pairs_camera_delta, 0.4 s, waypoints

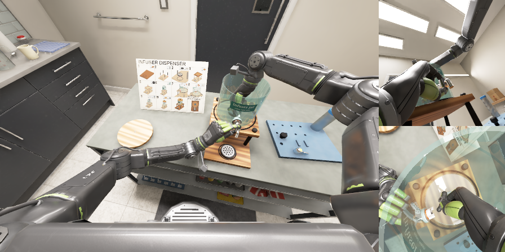R 222 -50 577, 9 98 15, -35 -11 93, 0, tips 37 81 89, 20 49 123, 7 44 74, -10 40 66, -21 39 60. L 193 14 530, 95 -25 19, 0 61 79, 5, tips 15 -34 124, 15 -63 125, 7 -46 62, -10 -43 56, -22 -42 51. Base. Head 0 52. Camera 600, 0 -62 -79

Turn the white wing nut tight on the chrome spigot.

R: position x=+11 y=-4 z=-10 thumb thumb_x=-1 thumb_y=+2 thumb_z=-2 index index_x=+0 index_y=-1 index_z=-1 middle middle_x=+0 middle_y=+0 middle_z=-1 ring ring_x=+0 ring_y=+0 ring_z=+0 little little_x=+0 little_y=+0 little_z=+0 | L: position x=+0 y=+0 z=+0 rotation rx=-0.1 ry=-0.1 rz=+0.0 grip=-5 thumb thumb_x=+5 thumb_y=-36 thumb_z=-17 index index_x=+11 index_y=+47 index_z=-31 middle middle_x=+0 middle_y=+0 middle_z=-1 ring ring_x=+0 ring_y=+0 ring_z=-1 little little_x=+1 little_y=+0 little_z=-1 | base forward=+0 left=+0 turn_left=+0.0 | head pan=+0.0 tilt=-0.1
